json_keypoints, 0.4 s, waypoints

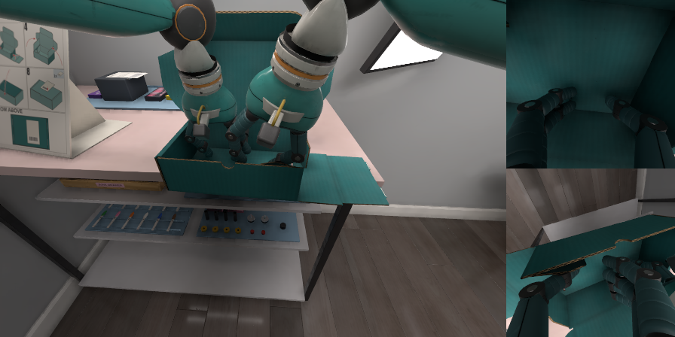R 457 -10 864, 29 24 -93, 22 93 31, 33, tips 0 -25 145, 12 25 146, -12 25 147. L 541 67 821, 24 -6 -97, 7 100 -4, 41, tips 0 30 145, 12 -28 146, -12 -29 147. Base. Head 0 38. Camera 192 0 1047, 79 0 -61, 0 -100 0
{"right": {"points": [421.6, -39.0, 974.6, 451.0, -34.6, 855.4, 462.5, 14.1, 871.6], "thumb": [0.0, -24.9, 145.3], "index": [11.5, 24.7, 146.4], "middle": [-11.5, 24.8, 146.8]}, "left": {"points": [512.3, 73.9, 937.5, 543.5, 97.5, 819.9, 539.0, 36.3, 822.5], "thumb": [0.0, 29.9, 145.2], "index": [11.5, -27.9, 146.0], "middle": [-11.5, -29.1, 146.8]}, "base": [0.0, 0.0, 0.000], "head": [0.000, 0.664]}

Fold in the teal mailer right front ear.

{"right": {"points": [432.9, -52.2, 1015.4, 461.9, -48.2, 896.0, 473.8, 1.2, 912.5], "thumb": [0.0, -25.0, 145.2], "index": [11.5, 25.0, 147.2], "middle": [-11.5, 24.7, 146.9]}, "left": {"points": [512.2, 73.1, 920.8, 543.6, 104.3, 803.6, 538.9, 32.9, 805.2], "thumb": [0.0, 30.8, 145.6], "index": [11.5, -44.5, 150.0], "middle": [-11.5, -29.0, 146.9]}}
